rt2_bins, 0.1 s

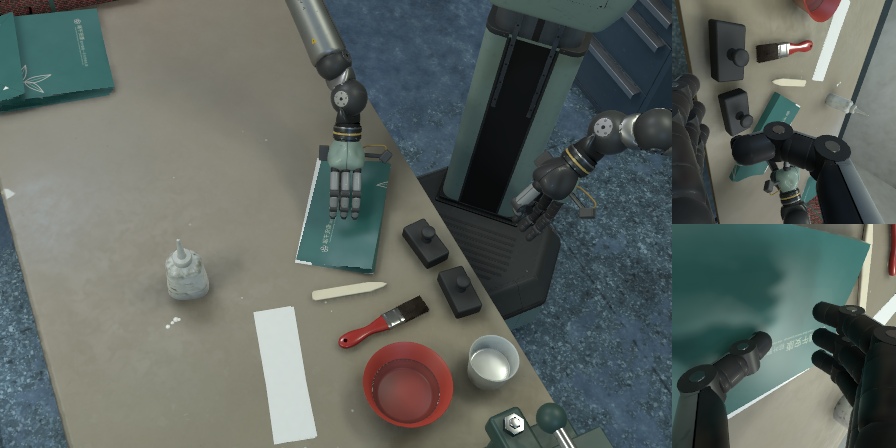R 421 -267 31, 63 23 -74, 70 26 67, 33, tips 0 -19 145, 23 31 147, 0 31 147, -23 31 147. L 462 63 230, 53 -47 -71, 52 -48 71, 33, tips 0 -22 106, 23 -73 147, 0 -73 147, -23 -74 147. Camera 1350 3 1425, -53 -16 -83, -36 93 5

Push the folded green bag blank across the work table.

0 121 119 128 128 128 123 188 128 128 128 128 128 128 128 128 128 128 128 128 128 128 128 128 128 128 187 128 128 128 128 128 128 128 128 128 128 128 128
